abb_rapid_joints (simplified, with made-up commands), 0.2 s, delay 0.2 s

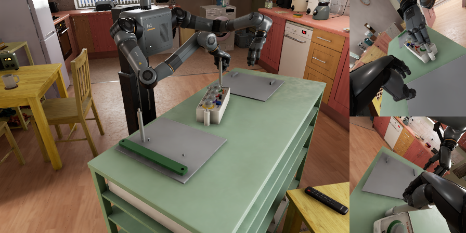R joints 40 17 -44 112 46 -80 2, 481 114 1028, 1 4 -100, 34 94 4, 0, tips 18 46 121, 24 55 125, 6 46 121, -14 43 55. L joints 42 59 -24 90 99 -85 -52, 595 265 1050, 0 0 -100, -17 98 0, 43, tips 16 -17 124, 26 -76 125, 6 -76 124, -13 -40 66. Torso joints 722. Base. Camera 1159 -1085 1512, -57 66 -49, 77 63 -5
T_ROB_R: MoveAbsJ [39.7,16.8,-43.8,112.1,45.9,-80.4,1.7], v10, fine, tool0;
T_ROB_R: g_MoveTo 0.0;
T_ROB_R: Set_thumb [17.7,46.2,121.4];
T_ROB_R: Set_index [24.2,54.6,125.0];
T_ROB_R: Set_middle [5.6,45.7,120.9];
T_ROB_R: Set_ring [-13.6,43.4,55.4];
T_ROB_L: MoveAbsJ [41.8,59.0,-24.1,89.7,99.1,-84.6,-51.5], v10, fine, tool0;
T_ROB_L: g_MoveTo 42.8;
T_ROB_L: Set_thumb [16.2,-16.8,123.7];
T_ROB_L: Set_index [26.2,-76.1,124.9];
T_ROB_L: Set_middle [5.6,-76.1,124.4];
T_ROB_L: Set_ring [-13.1,-39.9,66.4];
Set_torso [722.2];
Set_base [0.0,0.0,0.0];

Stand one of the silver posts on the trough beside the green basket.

T_ROB_R: MoveAbsJ [41.5,15.7,-43.4,112.5,46.2,-82.1,3.4], v100, fine, tool0;
T_ROB_R: g_MoveTo 15.9;
T_ROB_R: Set_thumb [16.9,28.6,123.5];
T_ROB_R: Set_index [25.2,65.2,125.1];
T_ROB_R: Set_middle [5.6,62.9,124.2];
T_ROB_R: Set_ring [-13.6,40.6,63.2];
T_ROB_L: g_MoveTo 43.1;
T_ROB_L: Set_thumb [16.3,-16.9,123.7];
T_ROB_L: Set_index [26.5,-76.1,124.9];
T_ROB_L: Set_ring [-13.3,-40.1,65.7];
